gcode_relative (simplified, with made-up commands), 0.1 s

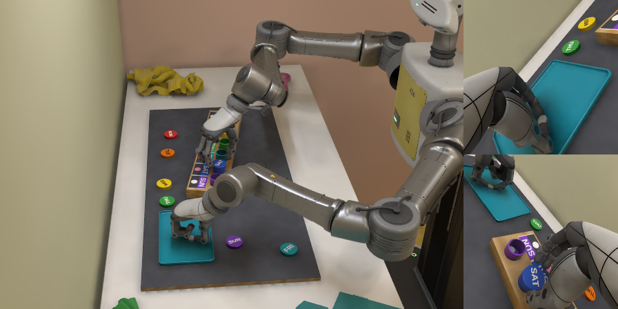R 662 73 79, 0 -1 -100, 92 40 0, 44, tips 14 20 134, 26 80 135, 7 80 135, -11 44 65. L 749 333 19, 5 -2 -100, -91 42 -6, 5, tips 17 -35 122, 19 -65 124, 7 -47 80, -11 -43 71. Base. Camera 748 1506 1015, -7 -84 -54, -100 8 0

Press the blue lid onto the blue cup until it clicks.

T1 G91 G1 X-11.9 Y-5.2 Z0.3 A0.1 B-0.1 C0.0 S47.7
T2 G91 G1 X0.0 Y0.0 Z0.0 A0.0 B0.0 C0.0 S1.2
T2 M100 (thumb) 0.2 1.4 -0.3
